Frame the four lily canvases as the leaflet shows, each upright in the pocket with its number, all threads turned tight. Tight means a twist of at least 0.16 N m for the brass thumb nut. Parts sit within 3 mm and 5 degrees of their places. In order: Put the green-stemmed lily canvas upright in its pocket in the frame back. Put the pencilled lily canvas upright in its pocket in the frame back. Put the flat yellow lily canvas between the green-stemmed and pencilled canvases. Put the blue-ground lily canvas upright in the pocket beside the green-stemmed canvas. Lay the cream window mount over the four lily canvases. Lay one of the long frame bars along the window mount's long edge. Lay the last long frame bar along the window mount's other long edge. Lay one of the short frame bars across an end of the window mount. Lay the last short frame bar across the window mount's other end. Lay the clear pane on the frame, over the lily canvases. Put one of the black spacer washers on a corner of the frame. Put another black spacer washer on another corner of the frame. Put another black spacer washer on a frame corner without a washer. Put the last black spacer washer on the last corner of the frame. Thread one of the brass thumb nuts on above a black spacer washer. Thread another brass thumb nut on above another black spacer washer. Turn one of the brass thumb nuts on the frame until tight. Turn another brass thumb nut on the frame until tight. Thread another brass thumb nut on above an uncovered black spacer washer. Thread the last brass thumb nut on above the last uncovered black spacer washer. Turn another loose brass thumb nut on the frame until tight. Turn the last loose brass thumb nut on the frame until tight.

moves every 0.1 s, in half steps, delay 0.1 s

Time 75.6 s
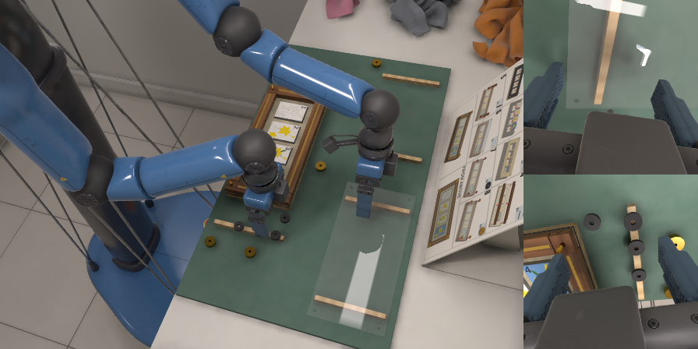C554 R479752396502600508468508406094e401706396 L527759410493598480469479407094e465686466

R572498400507500497500
R574498400507500495500
R572500400507500495500
R569504404507500497500
R565510410507500497500
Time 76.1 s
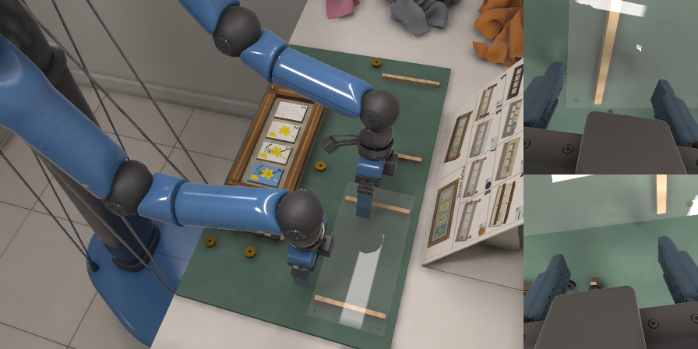C554 R499752368505599516468517407094e423697382 L527759411493598480469479407094e465686466

R548522431505500496500
R525532464
R509528490
R502514499
hold
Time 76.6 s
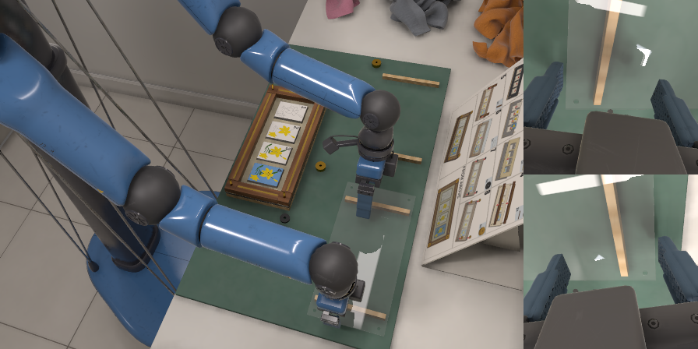C554 R508758356506598520469521407094e432690376 L527759410493598480469479407094e465686466

hold
hold
R500506500 L497502499
R498512501 L496506500
R498514501 L496512500
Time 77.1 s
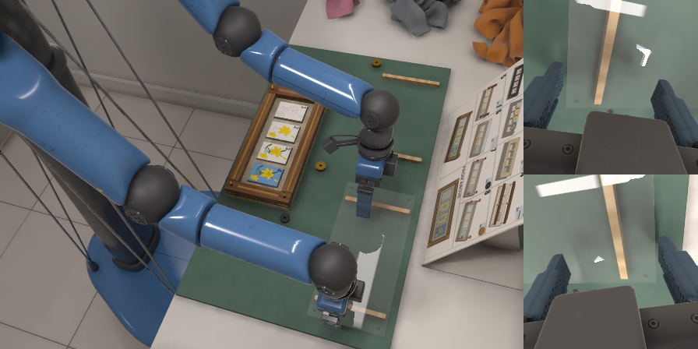C554 R508760356507598519469520407094e431690376 L526759410493598480469479407094e465686466

R498512501 L496516501
L498510501
L500504500
hold
R500500500500500500490 L500498500500500500490
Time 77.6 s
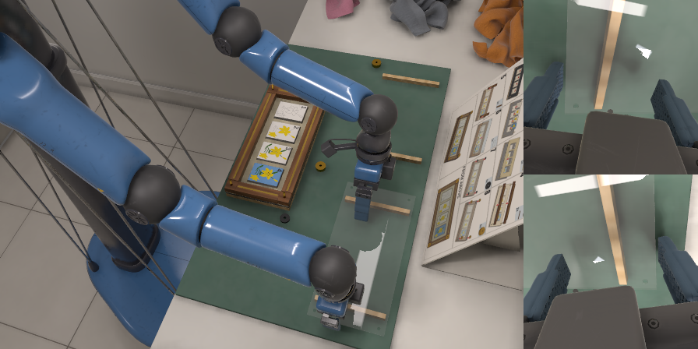C554 R508762356507598519469520407094e432690376 L526762410493598480469479407094e465685466

hold
hold
hold
hold
hold
R500498506
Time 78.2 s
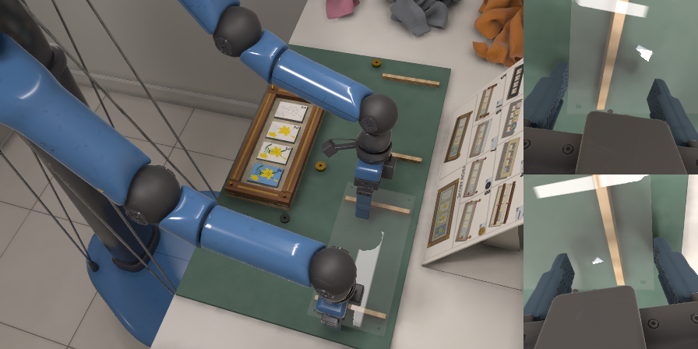C554 R508762355506598518468520407085e432689375 L526762411493598481469480407085e466686466

hold
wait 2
R499474509 L495474498
R494450517 L491452506
R480444542 L478444530
R465450568 L461448559
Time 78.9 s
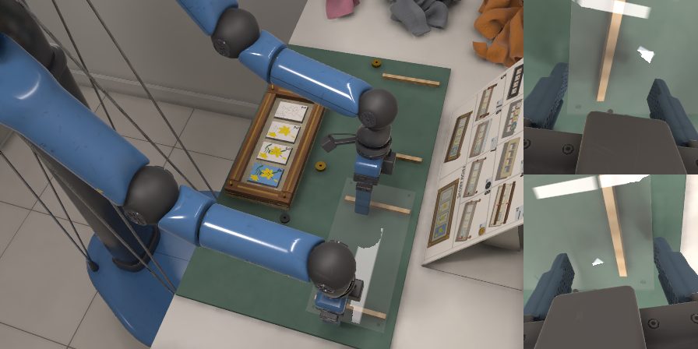C554 R507755357506598518468519407085e428693378 L525755413494598481469480407085e461690470

R453468588 L450468576
R450488595 L445488584
R448498596 L444498587
R448500596 L445500584
R448502596 L445502584
